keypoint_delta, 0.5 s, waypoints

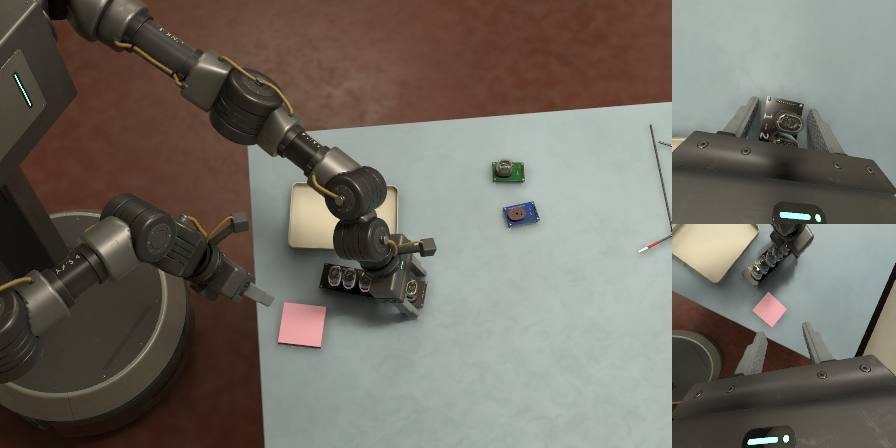R -150 1568 633, 52 86 0, 65 -39 -65, 50. L 119 1768 709, 47 88 -9, -20 0 -98, 68. Camera 1783, -1 90 43, 100 1 0

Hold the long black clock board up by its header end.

R500500500 L501500500507501539491501461
